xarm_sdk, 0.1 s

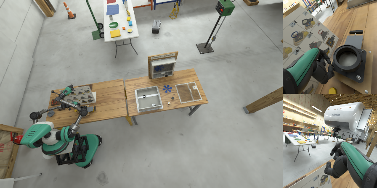R 601 -316 422, 66 -17 -73, 39 -76 53, 13, tips 17 27 106, 17 67 108, 7 44 74, -10 40 66, -22 39 59. L 475 -246 91, -13 -11 -99, -72 70 2, 0, tips 18 -35 107, 19 -55 108, 7 -44 68, -10 -41 60, -21 -41 54. Base. Camera -327 -1144 1757, 45 -1 -89, -16 -99 -7
right.set_servo_cartesian([600.6, -316.4, 422.0, 144.0, -25.9, 44.6])
right.set_gripper_position(113)
right.move_thumb(17.1, 27.3, 106.4)
right.move_index(17.2, 66.7, 107.8)
right.move_middle(6.6, 43.5, 74.0)
right.move_ring(-10.2, 40.5, 66.3)
right.move_little(-21.7, 39.0, 59.5)
left.set_servo_cartesian([475.3, -246.2, 90.9, 179.1, -9.6, -134.0])
left.set_gripper_position(0)
left.move_thumb(18.0, -34.5, 106.5)
left.move_index(19.1, -54.9, 108.5)
left.move_middle(6.7, -44.1, 68.1)
left.move_ring(-10.2, -41.1, 59.8)
left.move_little(-21.2, -40.6, 54.1)
base.move(0.0, 0.0, 0.0)

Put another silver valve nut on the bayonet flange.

right.set_servo_cartesian([601.0, -316.3, 421.8, 144.0, -25.9, 44.6])
right.set_gripper_position(112)
right.move_thumb(17.1, 27.8, 106.9)
right.move_index(17.2, 66.6, 107.7)
right.move_middle(6.6, 43.5, 74.1)
right.move_ring(-10.2, 40.5, 66.4)
right.move_little(-21.3, 39.5, 58.9)
left.set_servo_cartesian([475.4, -247.7, 86.5, 179.1, -9.6, -134.0])
left.set_gripper_position(3)
left.move_thumb(18.6, -37.6, 104.5)
left.move_index(19.5, -52.0, 106.8)
left.move_middle(6.7, -44.1, 68.2)
left.move_ring(-10.3, -41.0, 59.7)
left.move_little(-20.8, -40.7, 54.2)
